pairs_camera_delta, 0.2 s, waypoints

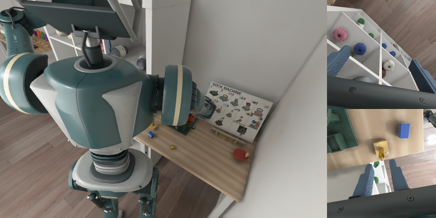R -62 22 986, -5 76 65, -55 52 -65, 30. L -356 -326 873, -6 76 65, -100 -8 0, 110. Base. Camera 801, 6 -76 -65

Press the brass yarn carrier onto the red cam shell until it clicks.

R: position x=-1 y=+18 z=+16 rotation rx=+0.1 ry=+0.0 rz=+0.0 | L: position x=+0 y=+0 z=+0
